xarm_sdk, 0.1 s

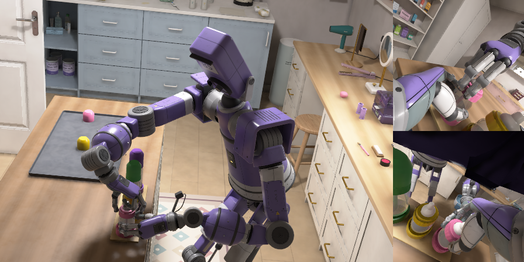R 505 84 105, 0 0 -100, -84 54 0, 56, tips 15 11 124, 24 82 125, 6 81 125, -10 40 66. L 504 88 57, 47 -83 -31, -87 -49 0, 49, tips 15 -13 124, 23 -77 125, 6 -78 125, -10 -42 56. Base. Camera 1104 1381 1155, -48 -75 -46, -86 50 10
right.set_servo_cartesian([504.9, 83.7, 104.7, 179.8, -0.1, -122.5])
right.set_gripper_position(492)
right.move_thumb(14.7, 11.0, 124.5)
right.move_index(23.8, 81.5, 125.4)
right.move_middle(5.9, 81.4, 125.3)
right.move_ring(-9.8, 40.3, 65.8)
left.set_servo_cartesian([503.7, 88.2, 57.1, 179.6, -72.0, -60.1])
left.set_gripper_position(435)
left.move_thumb(15.0, -13.4, 124.4)
left.move_index(23.5, -77.3, 125.4)
left.move_middle(6.4, -77.7, 125.1)
left.move_ring(-9.8, -42.5, 55.7)
base.move(0.0, 0.0, 0.0)

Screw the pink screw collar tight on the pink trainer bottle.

right.set_servo_cartesian([505.3, 83.2, 104.5, 180.0, -0.1, -125.0])
right.set_gripper_position(413)
right.move_thumb(14.7, 15.2, 124.4)
right.move_index(23.4, 76.5, 125.4)
right.move_middle(5.9, 76.4, 125.3)
right.move_ring(-9.8, 40.5, 65.6)
left.set_servo_cartesian([503.7, 88.1, 57.0, 179.6, -72.0, -60.0])
left.set_gripper_position(306)
left.move_thumb(17.6, -49.8, 114.3)
left.move_index(21.7, -58.5, 121.4)
left.move_middle(5.5, -59.7, 119.2)
left.move_ring(-9.8, -42.1, 56.4)
base.move(0.1, 0.1, 0.0)
